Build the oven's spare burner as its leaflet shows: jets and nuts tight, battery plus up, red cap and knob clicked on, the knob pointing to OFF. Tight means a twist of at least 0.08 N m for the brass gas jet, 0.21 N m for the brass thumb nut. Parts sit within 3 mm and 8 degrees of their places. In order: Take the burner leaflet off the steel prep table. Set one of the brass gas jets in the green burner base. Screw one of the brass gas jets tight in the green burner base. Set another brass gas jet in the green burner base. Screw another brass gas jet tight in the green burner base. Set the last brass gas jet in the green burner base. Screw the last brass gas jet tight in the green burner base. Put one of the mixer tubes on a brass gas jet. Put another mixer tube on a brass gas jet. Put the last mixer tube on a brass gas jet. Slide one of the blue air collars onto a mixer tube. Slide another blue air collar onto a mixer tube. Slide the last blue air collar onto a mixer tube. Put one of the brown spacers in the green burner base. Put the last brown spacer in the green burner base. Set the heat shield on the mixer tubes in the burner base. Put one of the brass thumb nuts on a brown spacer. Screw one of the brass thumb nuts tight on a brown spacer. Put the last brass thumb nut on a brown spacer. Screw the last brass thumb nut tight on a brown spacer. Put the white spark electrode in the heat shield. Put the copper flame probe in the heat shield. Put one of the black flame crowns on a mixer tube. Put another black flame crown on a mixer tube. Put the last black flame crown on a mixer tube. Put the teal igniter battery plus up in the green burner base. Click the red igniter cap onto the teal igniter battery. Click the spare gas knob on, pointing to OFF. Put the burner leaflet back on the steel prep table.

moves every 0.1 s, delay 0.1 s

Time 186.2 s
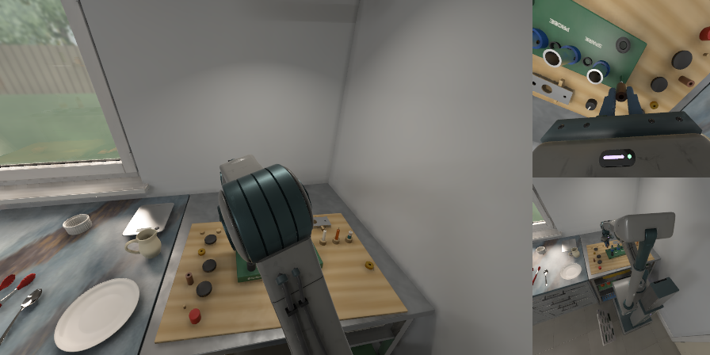C529 R477628376500600500424500434019e499538297

R500506499
R500508499
R500510500
R500517500
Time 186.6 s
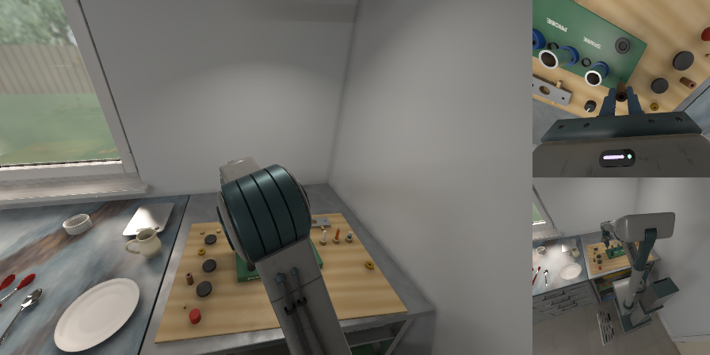C529 R477631376500600500424500435019e498539298

R500524500
R500526500
R500524500
R500517500
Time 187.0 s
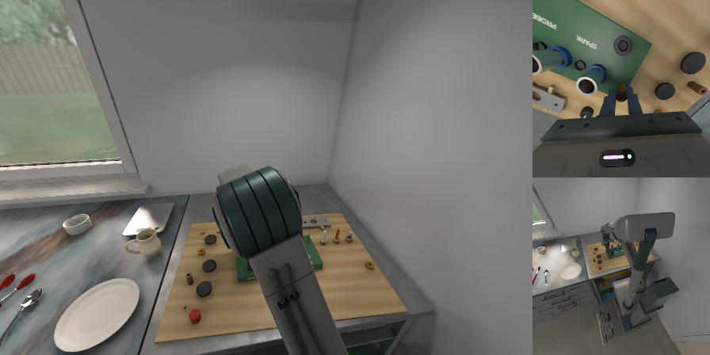C529 R477640376500600500424500435019e496541301

R500510500
R500504500
hold
hold
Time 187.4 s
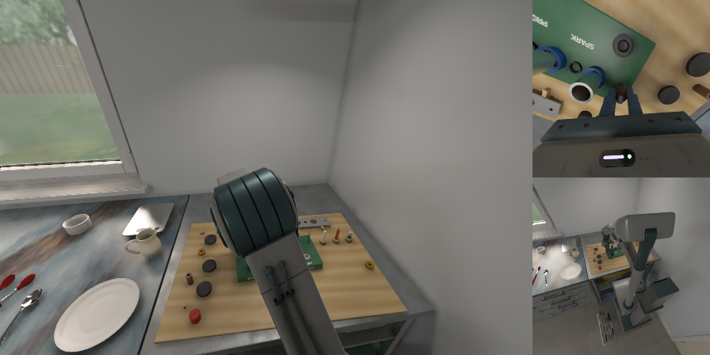C529 R477643376500600500424500435019e495542302

R500501500500499500513
hold
hold
hold
